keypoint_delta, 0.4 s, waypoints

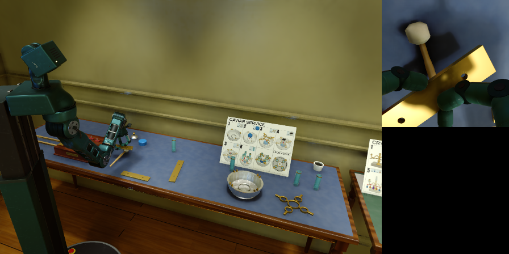R -412 879 1474, 10 100 -1, 46 -6 -89, 22, tips 0 -31 137, 0 0 126, -24 14 137. Base. Camera 956, 1 44 90, 100 -3 0

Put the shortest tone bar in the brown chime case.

R407468531492499492494502531t500516490i500500499m523486482 B500500500
